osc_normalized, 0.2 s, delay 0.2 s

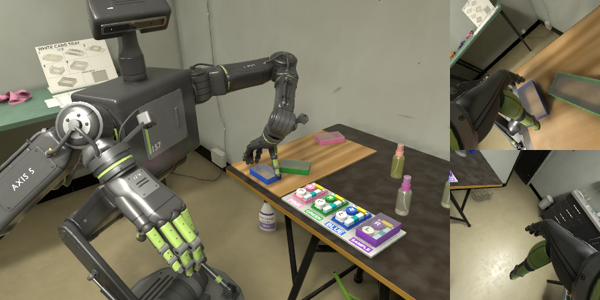R 380 -328 249, 0 0 -100, 100 0 0, 96, tips 15 -12 123, 21 106 124, 4 106 125, -13 107 122, -28 104 102. L 239 285 47, 0 1 -100, 91 -42 0, 96, tips 15 13 123, 21 -103 125, 4 -107 125, -13 -108 121, -28 -106 101. Base. Camera 709 -628 620, -51 74 -44, 84 53 -8

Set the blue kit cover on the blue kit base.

[0.000, 0.000, 0.000, 0.000, 0.000, 0.000, -1.00, 0.000, 0.000, 0.000, 0.000, 0.000, 0.000, 0.000, 0.000, 0.000, 0.000, 0.000, 0.000, 0.000, 0.000, 0.000, 0.000, -0.001, -0.024, 0.000, 0.000, 0.000, -1.00, 0.000, 0.008, -0.007, 0.000, -0.006, -0.003, 0.000, 0.000, 0.000, 0.000, 0.000, 0.000, 0.000, 0.000, 0.000, 0.000, 0.000, 0.000]
